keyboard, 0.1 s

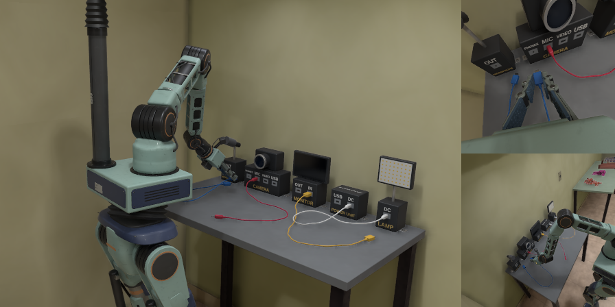R 19 610 2056, 55 67 50, 66 1 -75, 20. Base. Camera 687, 1 24 97, 100 -3 0

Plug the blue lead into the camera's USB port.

> d13 r4 s15 q1 x20
